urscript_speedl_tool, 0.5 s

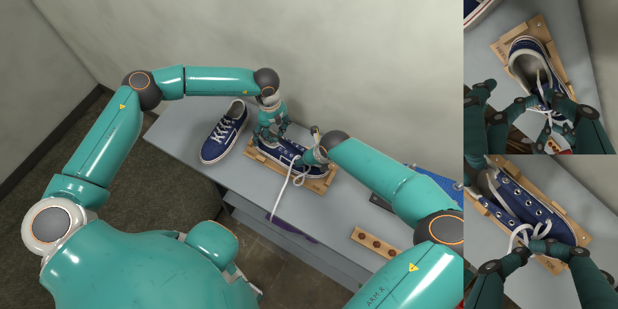R 159 819 347, -9 97 24, 98 4 20, 14, tips 0 -17 146, 12 -8 134, -12 37 146. L 63 790 436, 16 98 -10, 89 -9 45, 37, tips 0 13 146, 12 -72 146, -12 -11 147. Base. Camera 1693, -9 90 42, 99 10 0

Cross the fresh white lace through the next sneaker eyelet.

speedl(in_tool([0.000, 0.000, 0.000, 0.00, 0.00, 0.00]), a=5) # right
rq_move(228) # right
set_thumb([0.000, 0.000, 0.000]) # right
set_index([0.000, 0.000, 0.000]) # right
set_middle([0.000, 0.000, 0.000]) # right
speedl(in_tool([0.008, 0.001, 0.003, -0.06, 0.13, 0.53]), a=5) # left
rq_move(180) # left
set_thumb([0.000, 0.000, 0.000]) # left
set_index([0.000, 0.000, 0.000]) # left
set_middle([0.000, 0.000, 0.000]) # left
set_base([0.000, 0.000, 0.000])
